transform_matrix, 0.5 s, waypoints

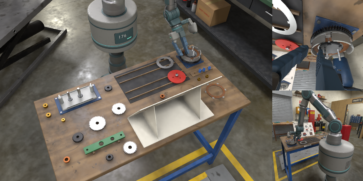R 552 223 72, 66 6 -75, 5 99 13, 29. Base. Camera 1384 -624 1084, -55 32 -77, 52 86 -1
matrix: -0.750 0.053 0.659 0.552 0.125 0.990 0.062 0.223 -0.649 0.129 -0.750 0.072; gripper: 0.029
base: 0.000 0.000 0.000

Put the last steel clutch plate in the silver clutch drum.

matrix: -0.759 0.038 0.650 0.551 0.107 0.992 0.067 0.220 -0.642 0.120 -0.757 0.112
